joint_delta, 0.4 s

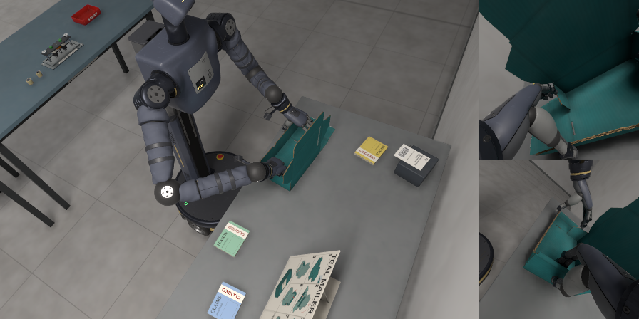R joints 46 44 -65 99 86 -53 -42, 474 -101 49, 2 8 -100, 15 99 8, 8, tips 16 36 123, 23 59 124, 6 59 124, -10 42 60, -21 40 54. L joints 12 20 -34 121 -4 -86 41, 483 122 70, 11 0 -99, -99 -4 -11, 96, tips 15 18 120, 21 -110 121, 4 -111 122, -12 -111 119, -28 -109 99. Torso joints 748. Base. Camera 837 -760 1255, -36 45 -82, 86 51 -10

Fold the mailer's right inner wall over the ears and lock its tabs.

R498498501495504502497492t502525489i499490497m499490496r500500499l500501499 L503498500493506496498500t500500500i500502501m500500500r500500500l500500500 B500500500
